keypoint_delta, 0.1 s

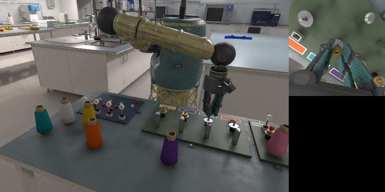R 286 363 648, 0 100 0, -100 0 -8, 20. Camera 455, 1 43 90, 100 -3 0

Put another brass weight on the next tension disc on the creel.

R500508499490499500509499501
